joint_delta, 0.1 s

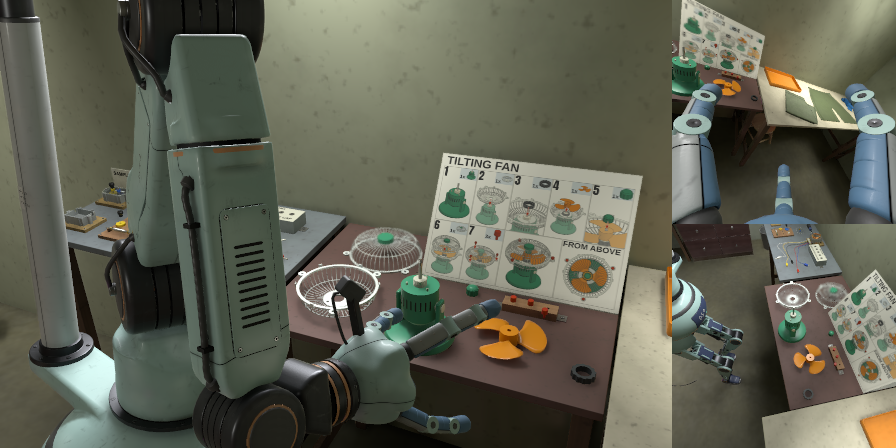R joints 113 23 142 77 88 -72, 100 -330 360, 96 -18 -22, -19 -98 -3, 142, tips 0 -82 147, 71 41 147, -71 41 147. Torso joints 279. Base. Camera -381 -612 797, 66 60 -45, 65 -76 -5

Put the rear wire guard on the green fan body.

R501500500499501500500 B553508499
